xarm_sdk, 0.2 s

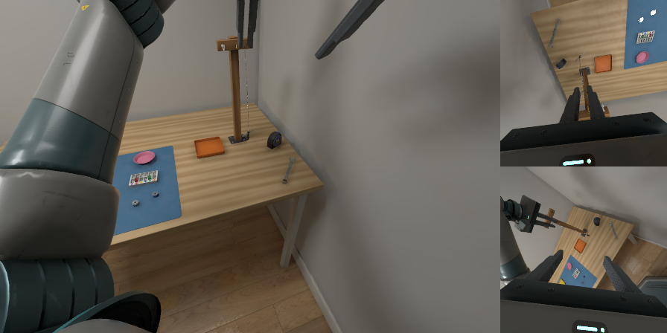R 515 158 541, 46 50 -73, -24 -72 -65, 100. L 751 408 449, 20 20 -96, -71 71 0, 18. Camera 129 43 582, 66 37 -66, 49 -87 0
right.set_servo_cartesian([515.3, 157.6, 540.8, -138.2, -12.2, -29.4])
right.set_gripper_position(667)
left.set_servo_cartesian([751.4, 408.4, 448.8, 179.9, 16.3, -135.0])
left.set_gripper_position(122)

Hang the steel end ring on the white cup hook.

right.set_servo_cartesian([515.1, 157.7, 540.9, -138.2, -12.2, -29.4])
left.set_servo_cartesian([753.7, 459.3, 448.3, 179.8, 17.8, -134.1])
left.set_gripper_position(66)
